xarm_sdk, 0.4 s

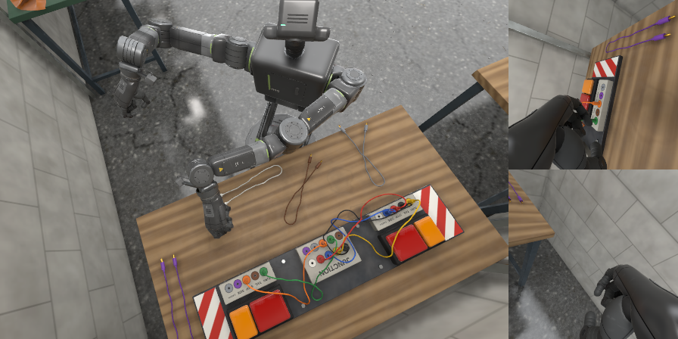R 422 -470 1042, 0 0 -100, 92 -38 0, 15, tips 17 26 107, 17 68 108, 6 43 74, -10 40 66, -22 39 59. L 670 -4 994, -7 46 -88, -97 -22 -4, 15, tips 17 -26 106, 17 -69 107, 6 -43 74, -10 -40 66, -22 -39 60. Base. Camera 693 132 1781, -28 -15 -95, -38 93 -4
right.set_servo_cartesian([422.3, -469.8, 1042.1, -179.8, 0.0, 67.4])
right.set_gripper_position(130)
right.move_thumb(17.2, 25.9, 106.5)
right.move_index(17.1, 68.0, 107.8)
right.move_middle(6.3, 43.1, 74.3)
right.move_ring(-9.8, 40.1, 66.0)
right.move_little(-21.6, 38.9, 59.4)
left.set_servo_cartesian([670.4, -4.2, 993.5, -177.7, 27.7, -76.2])
left.set_gripper_position(133)
left.move_thumb(17.2, -26.0, 106.3)
left.move_index(17.5, -68.6, 107.3)
left.move_middle(6.5, -43.3, 74.4)
left.move_ring(-10.0, -40.2, 66.2)
left.move_little(-21.5, -38.8, 59.8)
base.move(0.0, 0.0, 0.0)

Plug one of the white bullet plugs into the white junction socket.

right.set_servo_cartesian([422.3, -469.7, 1041.7, -179.9, 0.1, 67.4])
right.set_gripper_position(131)
right.move_thumb(17.3, 25.3, 106.7)
right.move_index(17.0, 68.0, 107.8)
right.move_middle(6.3, 43.1, 74.2)
right.move_ring(-9.9, 40.1, 65.7)
right.move_little(-21.2, 38.8, 58.5)
left.set_servo_cartesian([645.9, -31.2, 982.3, -178.7, 12.8, -66.8])
left.move_thumb(17.6, -25.3, 106.3)
left.move_index(17.5, -68.5, 107.3)
left.move_middle(6.4, -43.3, 74.4)
left.move_ring(-10.0, -40.3, 65.7)
left.move_little(-21.1, -38.9, 59.1)
